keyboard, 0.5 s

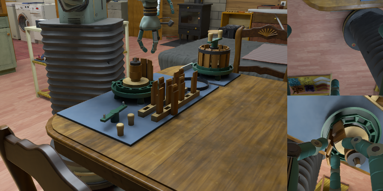R 30 264 1223, 1 100 2, -60 2 -80, 28, tips 0 -22 146, 19 11 146, -19 12 147. L 97 142 1691, 0 100 0, -20 0 -98, 142, tips 0 82 147, 71 -41 147, -71 -41 147. Base. Camera 1186, 0 37 93, 100 1 0

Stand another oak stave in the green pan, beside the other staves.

R> d44 f7 s15 e21 j1 x1
